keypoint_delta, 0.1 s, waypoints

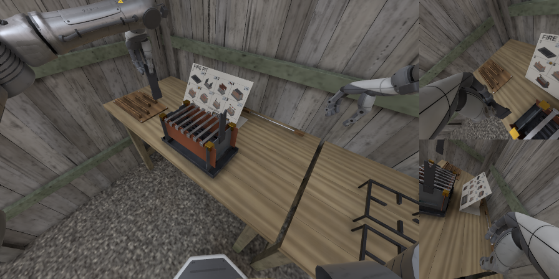R 419 300 389, 0 100 0, -32 0 95, 40, tips 14 23 134, 25 79 136, 7 79 135, -12 79 132. L -237 238 608, 13 98 -14, 66 -19 -73, 0, tips 17 -43 135, 25 -60 135, 5 -59 134, -11 -65 131. Base. Camera 599, 0 72 69, 100 0 0

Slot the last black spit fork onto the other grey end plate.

R500500499502500498498500506t500500500i500501500m500500500r500500500 L548515499498501504503499497t505477490i497513495m500512494r500500500 B500500500
